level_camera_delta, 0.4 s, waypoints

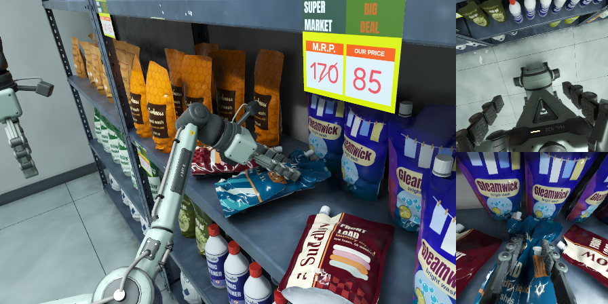R 89 402 674, 77 62 16, 18 4 -98, 39. L -445 303 620, 0 100 0, 54 0 -84, 116. Camera 1379, -5 46 89, 99 11 0

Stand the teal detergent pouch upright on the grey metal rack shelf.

R499495500500500500496 L499500500500500500500
